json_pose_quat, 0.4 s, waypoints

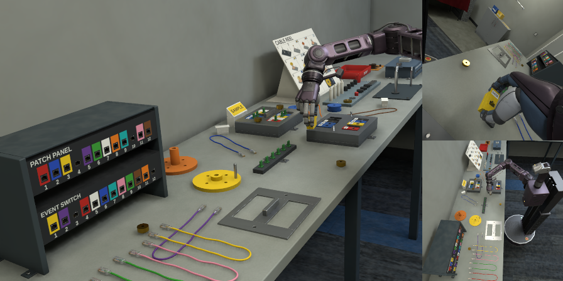R 451 -206 95, 1 1 -100, 3 100 1, 38, tips 13 15 104, 20 66 105, 5 65 105, -8 35 48, -18 34 43. Base. Camera 132 1207 529, 40 -86 -32, -91 -40 -8
{"arm": {"position": [0.451, -0.206, 0.095], "rotation": [0.003, 0.017, 1.000, 0.004], "gripper": 0.038, "thumb": [0.013, 0.015, 0.104], "index": [0.020, 0.066, 0.105], "middle": [0.005, 0.065, 0.105], "ring": [-0.008, 0.035, 0.048], "little": [-0.018, 0.034, 0.043]}, "base": [0.000, 0.000, 0.000]}

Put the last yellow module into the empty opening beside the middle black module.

{"arm": {"position": [0.441, -0.271, 0.094], "rotation": [0.018, 0.299, 0.954, 0.006], "gripper": 0.023, "thumb": [0.014, 0.030, 0.102], "index": [0.019, 0.057, 0.104], "middle": [0.005, 0.058, 0.103], "ring": [-0.009, 0.036, 0.047], "little": [-0.018, 0.035, 0.042]}}
